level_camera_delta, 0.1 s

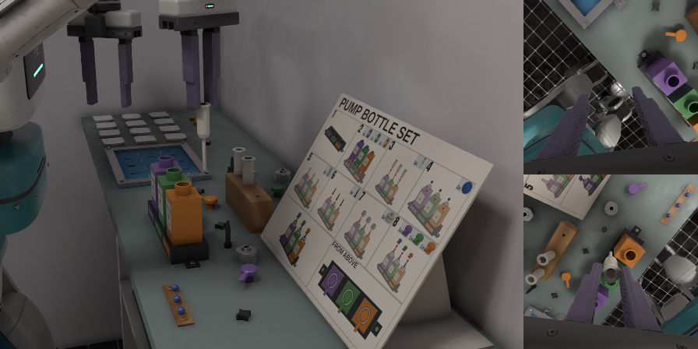R -95 241 1058, 1 100 1, -70 1 -72, 26. L -287 280 1219, 0 100 0, 97 0 -25, 59. Base. Camera 509, 1 33 94, 100 -2 0

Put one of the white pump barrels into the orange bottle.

R475500478499500501494 L500500500500500500500 B500500500
